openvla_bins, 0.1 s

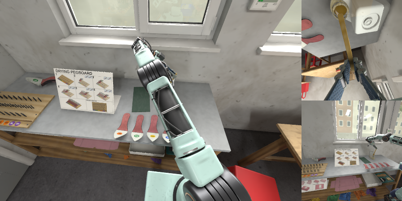R 148 -169 807, 76 48 44, 10 -75 65, 13. Base. Head 6 49. Camera 758, 0 -66 -75

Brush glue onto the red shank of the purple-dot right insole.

128 133 134 129 127 129 17 128 128 128 128 128
